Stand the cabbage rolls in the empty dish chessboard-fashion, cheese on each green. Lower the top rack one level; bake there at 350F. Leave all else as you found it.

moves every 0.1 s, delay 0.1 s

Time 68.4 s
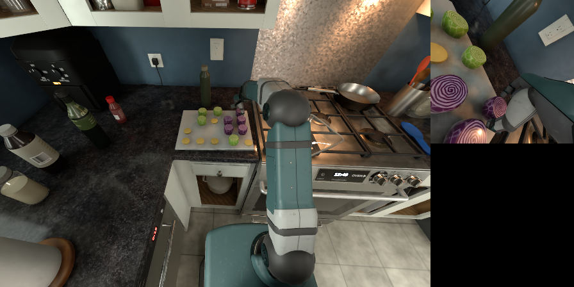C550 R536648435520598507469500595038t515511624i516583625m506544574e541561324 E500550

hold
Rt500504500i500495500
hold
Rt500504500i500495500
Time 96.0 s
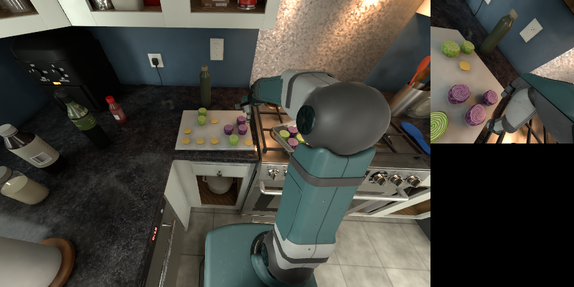C550 R535629402509600501484500599039t516510624i515584625m506544574e543539292 E500550

R445505514501488499500
R445506514501488499500
R445506514501488498500
R446505513501488498500
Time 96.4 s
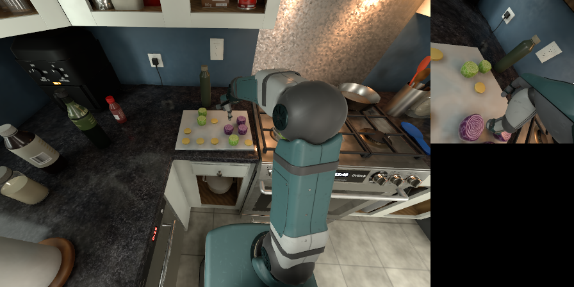C550 R512631408511599504466500594039t516510624i515584625m506544574e537543300 E500550

R446505513501488498500
R446507513501489498500
R448510512501490499500
R461520508501493499500
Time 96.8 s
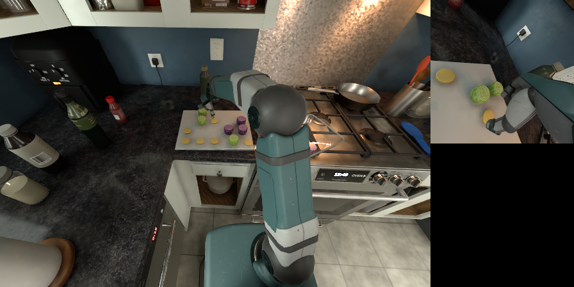C550 R490634414513599507450501587039t516510624i515584625m506544574e529549308 E500550

R476528505501496500500
R490520502501498500500
R497507500
R499500499
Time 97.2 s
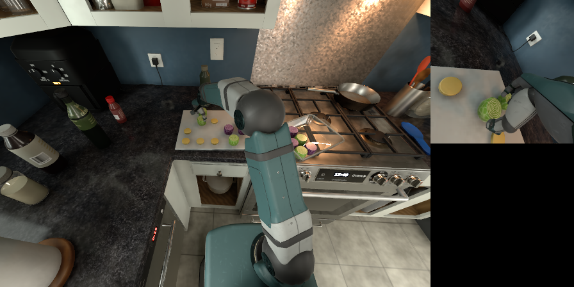C550 R481642416514599509445500583039t516510624i515584625m506544574e523555314 E500550

hold
hold
hold
hold
R500506501
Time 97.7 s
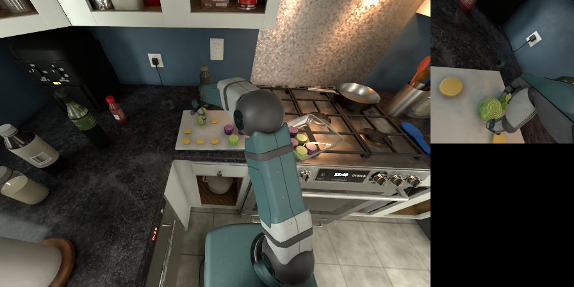C550 R481642416513599509445500583039t516510624i515584625m506544574e523555314 E500550

R500513501
R500516501
R500514500
R500508500
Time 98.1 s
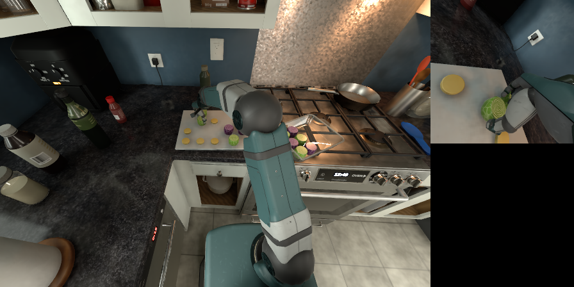C550 R481647417513599509445500583039t516510624i515584625m506544574e522557316 E500550

hold
hold
Rt499506500i500495500
hold
Rt500505500i500495500
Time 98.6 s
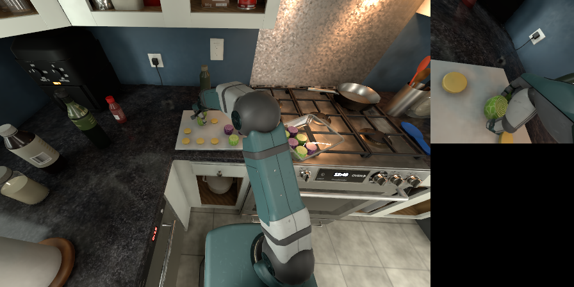C550 R481649417513599509445500583035t515512624i515582625m506544574e522557316 E500550

Rt500504500i500495500
Rt500503500i500495500
Rt500498500i500499500
Rt501502500i501497500
